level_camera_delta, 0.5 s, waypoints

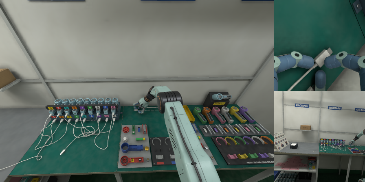R 4 723 688, -53 85 3, -39 -27 88, 19, tips 0 -18 132, 16 9 133, -13 10 132. Base. Camera 731, 0 59 81, 100 0 0

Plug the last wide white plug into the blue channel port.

R499507500500500500501t500500500i500500500m496499502 B500500500
